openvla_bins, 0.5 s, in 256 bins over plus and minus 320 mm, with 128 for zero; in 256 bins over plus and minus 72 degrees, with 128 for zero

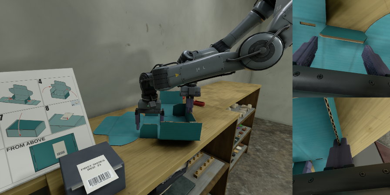R 219 67 746, -4 100 -3, 100 4 -8, 3. L 16 131 659, 1 96 28, -100 -2 9, 94. Base. Camera 349, -1 -96 -28

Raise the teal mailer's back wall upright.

128 128 128 128 128 128 0 128 132 116 128 128 128 255 128 128 128
